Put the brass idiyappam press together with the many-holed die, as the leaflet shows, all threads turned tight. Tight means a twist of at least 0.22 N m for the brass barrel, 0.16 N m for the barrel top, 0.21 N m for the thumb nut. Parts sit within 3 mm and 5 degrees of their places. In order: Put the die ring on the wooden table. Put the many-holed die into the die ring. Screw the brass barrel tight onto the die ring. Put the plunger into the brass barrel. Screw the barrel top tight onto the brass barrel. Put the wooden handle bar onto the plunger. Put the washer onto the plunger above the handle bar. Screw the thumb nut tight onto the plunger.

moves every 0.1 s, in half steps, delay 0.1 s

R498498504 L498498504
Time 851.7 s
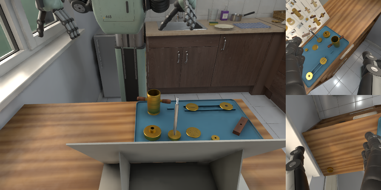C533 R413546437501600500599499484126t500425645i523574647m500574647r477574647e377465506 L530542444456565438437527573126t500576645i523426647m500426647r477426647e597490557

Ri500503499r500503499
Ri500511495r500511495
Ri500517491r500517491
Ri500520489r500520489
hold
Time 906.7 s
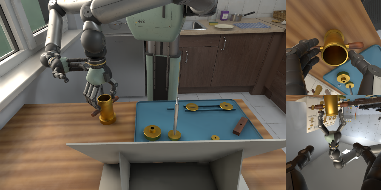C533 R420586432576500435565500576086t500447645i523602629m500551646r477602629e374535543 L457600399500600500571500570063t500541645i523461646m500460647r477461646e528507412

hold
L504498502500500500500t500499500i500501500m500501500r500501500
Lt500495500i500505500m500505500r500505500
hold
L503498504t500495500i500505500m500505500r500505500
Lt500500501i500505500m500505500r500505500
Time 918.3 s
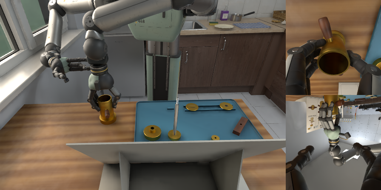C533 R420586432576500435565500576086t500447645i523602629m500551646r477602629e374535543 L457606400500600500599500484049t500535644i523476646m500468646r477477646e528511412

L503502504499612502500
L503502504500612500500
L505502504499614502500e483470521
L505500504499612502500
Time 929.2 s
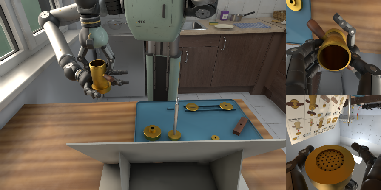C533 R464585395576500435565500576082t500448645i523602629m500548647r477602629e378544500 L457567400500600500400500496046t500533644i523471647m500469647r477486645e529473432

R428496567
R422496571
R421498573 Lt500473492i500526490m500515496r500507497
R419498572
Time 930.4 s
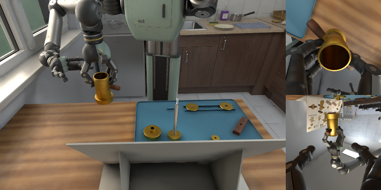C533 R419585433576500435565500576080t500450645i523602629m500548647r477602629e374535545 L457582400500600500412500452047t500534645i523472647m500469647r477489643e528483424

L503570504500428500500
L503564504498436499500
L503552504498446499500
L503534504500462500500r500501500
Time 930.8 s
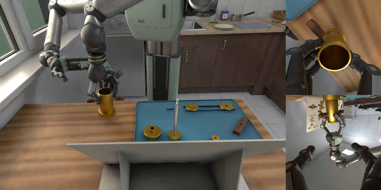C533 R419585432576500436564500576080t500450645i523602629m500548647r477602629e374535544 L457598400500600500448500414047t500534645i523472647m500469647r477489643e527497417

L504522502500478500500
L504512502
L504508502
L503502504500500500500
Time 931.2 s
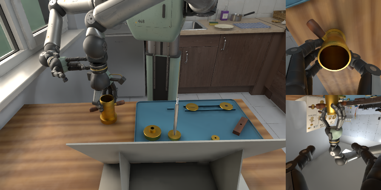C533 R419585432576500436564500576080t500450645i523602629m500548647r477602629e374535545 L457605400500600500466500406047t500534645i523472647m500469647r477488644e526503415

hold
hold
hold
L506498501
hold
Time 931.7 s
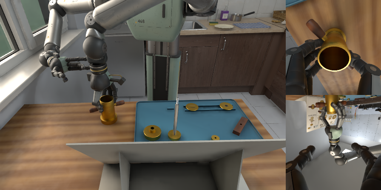C533 R419585432576500436564500576080t500450645i523602629m500548647r477602629e374535544 L457606400500600500466500406047t500534645i523472647m500469647r477488644e526503415

R504496500
hold
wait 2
L504502502t500486497i500514496m500508498r500501500
Lt500499500i500501500m500501500r500501500
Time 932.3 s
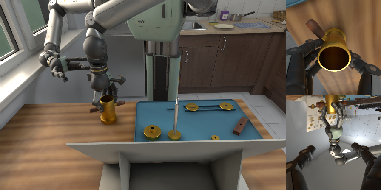C533 R419585432576500436564500576080t500450645i523602629m500548647r477602629e374535544 L457606400500600500466500406047t500534645i523472647m500469647r477488644e526503415

Lt500501500i500499500m500499500r500499500
L506502501
Lt500500499i500499500m500499500r500498500
Lt500501500i500499500m500499500r500498500
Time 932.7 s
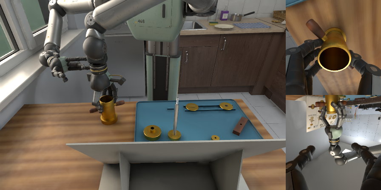C533 R419585432576500436564500576080t500450645i523602629m500548647r477602629e374535544 L457606400500600500466500406051t500536645i523470647m500468647r477488644e526503415

Lt500504500i500495500m500495500r500493500
Lt500509500i500489500m500491499r500482501
Lt500512500i500485500m500489500r500476502
Lt500511500i500483499m500490500r500471501
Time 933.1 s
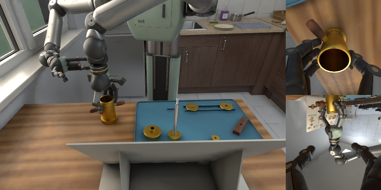C533 R419585432576500436564500576080t500450645i523602629m500548647r477602629e374535544 L457606400500600500466500406061t500541645i523464647m500462647r477478645e526504415

Lt500506500i500492499m500495500r500481501
Li500499500r500490501
L501490503t500499501
L502478501t500498500
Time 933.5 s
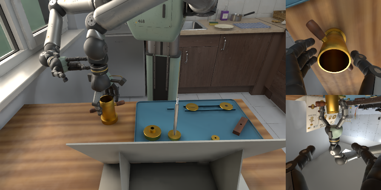C533 R419585432576500436564500576080t500450645i523602629m500548647r477602629e374535544 L457606400500600500466500406075t500548645i523454646m500455647r477455646e526504415

L502464501
L504452502
L504452502
L504462502
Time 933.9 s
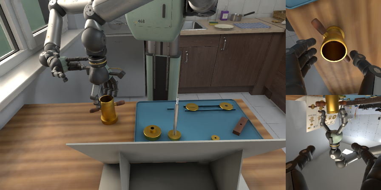C533 R419585432576500436564500576080t500450645i523602629m500548647r477602629e374535544 L457598400500600500466500406073t500546645i523455647m500455647r477455647e527499416

L502474501
hold
hold
hold
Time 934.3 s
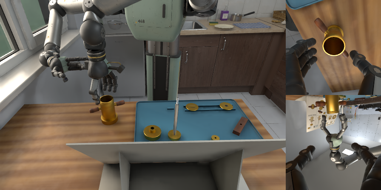C533 R419585432576500436564500576080t500450645i523602629m500548647r477602629e374535544 L457594400500600500466500406073t500546645i523455647m500455647r477455647e528496416

hold
L504498502
hold
Lt500505502i500492501m500496501r500491500
Lt500511503i500475499m500486502r500477499
Lt500524501i500458493m500477501r500453490
Lt500522500i500454485m500475499r500457487
Lt500520498i500471488r500466484
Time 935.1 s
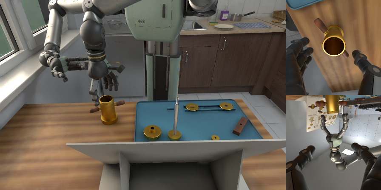C533 R419585432576500436564500576080t500450645i523602629m500548647r477602629e374535544 L457594400500600500466500406094t500556647i523434647m500443649r477434647e528496416

Lt500512497i500485491
Lt500507498i500490492r500490492
Lt500503499r500495496
Lt500499500m500501500
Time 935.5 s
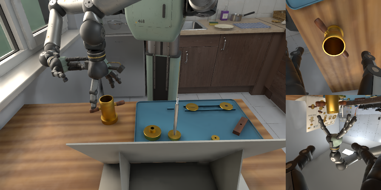C533 R419585432576500436564500576080t500450645i523602629m500548647r477602629e374535544 L457594400500600500466500406126t500574645i523403634m500427647r477400631e528496416

L506490501499496502500t500494500m500505500
L511480501496494503500t500491500m500508500
L520476501496490505500t500489500m500510500
L531474499492484507500t500490500m500511500e541478489
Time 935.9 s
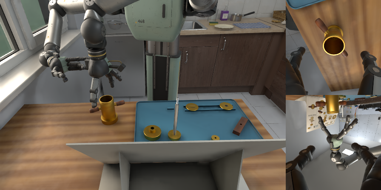C533 R419585432576500436564500576080t500450645i523602629m500548647r477602629e374535544 L458592400499600499468499405121t500570645i523398629m500431647r477397629e530495416

L542478500489480513500t500491500m500511500e562478481
L549480499487476518500t500493500m500510500
L554484499485474522500t500494499m500510499
L555488500484472524500t500494499m500511499
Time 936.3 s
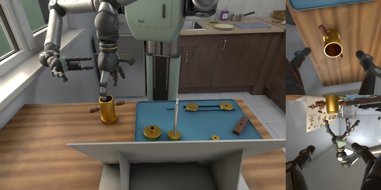C533 R419585432577500436564500577080t500450645i523602629m500548647r477602629e374535544 L466587400491599490483489402097t500560646i523398629m500444647r477397629e544490412

L554490499485472526500t500494500m500511500
L555492500487470527500t500493500m500511500
L558494499490468526500t500492500m500511500
L563496497492466525500t500491500m500512500e578506495
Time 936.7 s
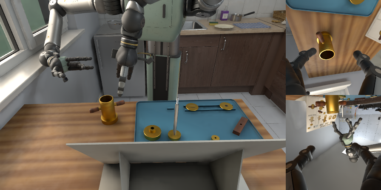C533 R419585432576500436564500576080t500450645i523602629m500548647r477602629e374535544 L477585398476594475508476403079t500554645i523398629m500456647r477397629e564490408

L564496495499464521500t500491500m500512500e569506500
L565498494502462519500t500491500m500512500e566508501
L566500492506460514500t500491500m500506500
L563498493509460509500t500491500m500505500
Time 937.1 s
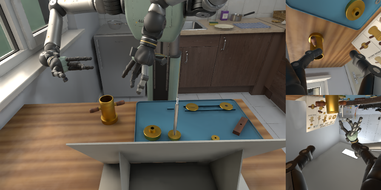C533 R419585432576500436564500576080t500450645i523602629m500548647r477602629e374535544 L491585397468588464538477410057t500544645i523398629m500470647r477397629e580492408

L562498492512462503500t500490500m500504500
L562500490515462501500t500489500
L563502488515462501500t500488500
L563502488513462500500t500493498i500502501m500512497r500502502e533500509
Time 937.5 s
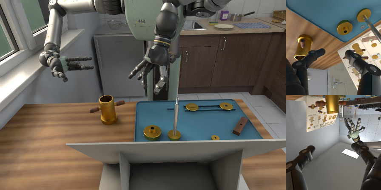C533 R419585432576500436564500576080t500450645i523602629m500548647r477602629e374535544 L504585394475589463564486424041t500534645i523398629m500475647r477397629e590493409

L562504487511464501500t500499500i500499500m500501500r500499500e531500510
L561504485508466502500t500498500m500499501
L560506482505468504500t500498500m500494501
L557508479504472506500t500497500
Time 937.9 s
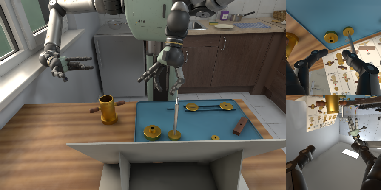C533 R419585432576500436564500576080t500450645i523602629m500548647r477602629e374535544 L518585391483592464583493444031t500529645i523398629m500479646r477397629e599494411

L547512476501478507500
L533512474499482506500
L518510477500486504500
L506508483500492504500
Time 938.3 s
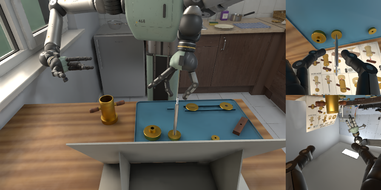C533 R420585432576500436564500576080t500450645i523602629m500548647r477602629e374535544 L528588386485592463592499460032t500526645i523397629m500476646r477398630e609499414

L503504490499496502500
hold
hold
L501498503
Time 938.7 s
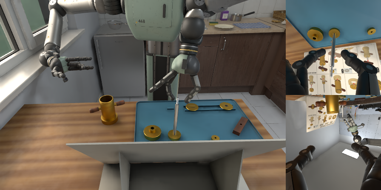C533 R419585432576500436564500576080t500450645i523602629m500548647r477602629e374535544 L529589383485591462593500464032t500526645i523397629m500476646r477398630e609500414

hold
L499498502
hold
L499500502
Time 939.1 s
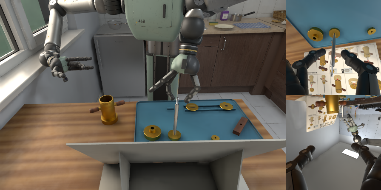C533 R419585432576500436564500576080t500450645i523602629m500548647r477602629e374535544 L528589383485591462593500463032t500526645i523397629m500476646r477398630e609500413

hold
hold
hold
L500504487
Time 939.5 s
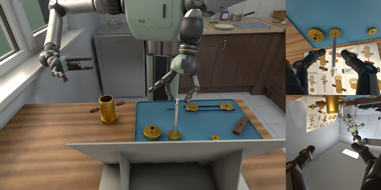C533 R419585432576500436564500576080t500450645i523602629m500548647r477602629e374535544 L528589383485591462593500463032t500526645i523397629m500476646r477398630e609500413

L496510471e492504494
L493514463e486504491
L490514462e483506490
L491514469
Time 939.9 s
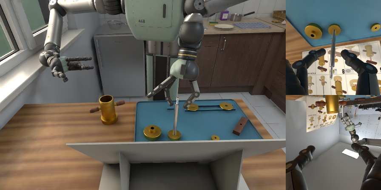C533 R419585432576500436564500576080t500450645i523602629m500548647r477602629e374535544 L526592377485592462593500463032t500526645i523397629m500476646r477398630e607501412

L494512475
L495506482
L496504489
L498502495
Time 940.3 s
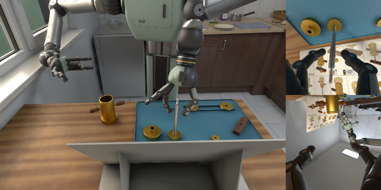C533 R419585432576500436564500576080t500450645i523602629m500548647r477602629e374535544 L524594372485592463593500463032t500526645i523397629m500476646r477398630e604502410

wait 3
L504498502
hold
L504498500
hold
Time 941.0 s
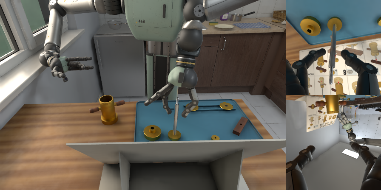C533 R419585432576500436564500576080t500450645i523602629m500548647r477602629e374535544 L524594371485591462593500463032t500526645i523397629m500476646r477398630e604503410

L504500502
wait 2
Lt500499500m500501500r500499499
Lt500495500m500504500
hold
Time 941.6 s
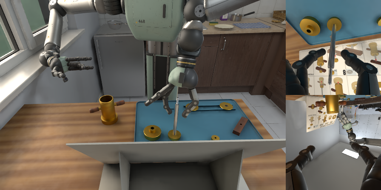C533 R419585432576500436564500576080t500450645i523602629m500548647r477602629e374535544 L524595371485591462593500463032t500525645i523397629m500476646r477398630e604503410

Lm500504500
Lt500495500m500504500
Lt500495500m500504500
Lm500504500
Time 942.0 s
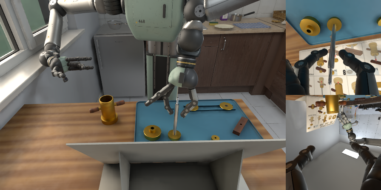C533 R419585432576500436564500576080t500450645i523602629m500548647r477602629e374535544 L524595371485591462593500463022t500520645i523397629m500481646r477399630e604503410

Lt500495500m500504500
Lt500496500m500504500
Lt500496500m500504500
Lt500496500m500504500
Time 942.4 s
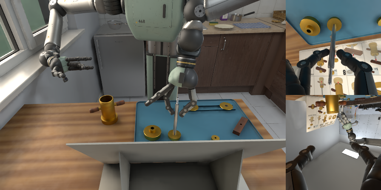C533 R419585432576500436564500576080t500450645i523602629m500548647r477602629e374535544 L524595371485591462593500463013t500515645i523397629m500485646r477399630e604503410

Lt500496500m500499500
Lt500496500m500499500
Lt500495500
Lt500499500m500501500
Lt500495497i500503502m500510496r500500499
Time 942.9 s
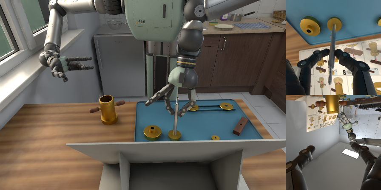C533 R419585432576500436564500576080t500450645i523602629m500548647r477602629e374535544 L525595371485591462593500463008t500511645i523397629m500484647r477399630e604503410

Lt500492496i500506505m500516494r500504503
Li500506505r500507506
L501494503i500506505r500507505
L501480503t500492496i500506505r500505503
L496464505500504500500t500491496i500507505r500504502
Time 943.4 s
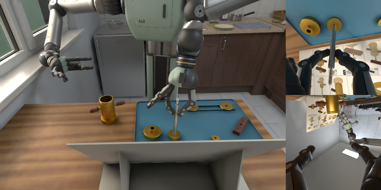C533 R419585432576500436564500576080t500450645i523602629m500548647r477602629e374535544 L524595371485592463593500463005t500510644i523403633m500488646r477407637e604503410

L476450513500508500500t500493497i500507504m500509496r500506504
L454440522500512500500t500494498i500507504m500508497r500507504
L437440530501514498500t500504502i500488491m500497503r500487490e453458497
L428446534501516498500i500486490m500499503e444458497
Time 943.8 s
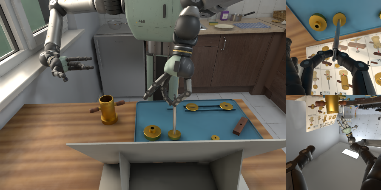C533 R420585432576500436564500576080t500450645i523602629m500548647r477602629e374535544 L519584373483592463591500458000t500507643i523411639m500493644r477413641e601498411

L423450536500520500500m500501502e441464498
L420452537502522501500m500504501e441468498
L422456538502522501500t500497499i500499499m500506498e438472499
L433466532500518500500t500488495i500504504m500517491r500504503
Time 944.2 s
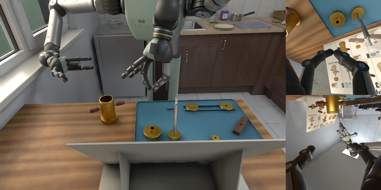C533 R419585432576500436564500576080t500450645i523602629m500548647r477602629e374535544 L501573381479592467584500446000t500510645i523398630m500493647r477399630e589489410

L465482518t500480490i500506505m500526483r500506505
L493494505t500482491i500506505m500525485r500506505
Lt500490495i500506505m500515492r500506505
Lt500497498i500506505m500505497r500507505
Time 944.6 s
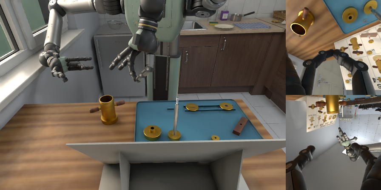C533 R419585432576500436564500576080t500450645i523602629m500548647r477602629e374535544 L491569386477592469579499439000t500507644i523403634m500496645r477403634e581486410

L507492503t500500499i500504503m500502498r500504503
L517480506500498500500t500508500i500499499m500493500r500498498
L539482507500492500500t500517501i500492494m500483501r500491493
L565502511500488500500t500519501i500489491m500480502r500490492
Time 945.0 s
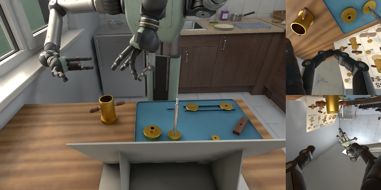C533 R419585432576500436564500576080t500450645i523602629m500548647r477602629e374535544 L493567386477592469580500440000t500509644i523408638m500494645r477408637e583485411

L583524511500486500500t500514501
L586540510500484500500i500493494m500492500r500496497
L584548509500482500500m500498500e557526505
L579550507499482502500t500501500i500498498e554528508
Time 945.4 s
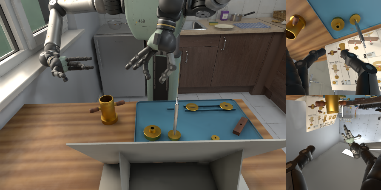C533 R419585432576500436564500576080t500450645i523602629m500548647r477602629e374535544 L509571388480592466586500449033t500526645i523399631m500475647r477398630e596489413

L571552501499484502500e550536506
L566558492500486500500e543542503
L549552481500488500500t500499500m500501500e529536499
L523538475500492500500
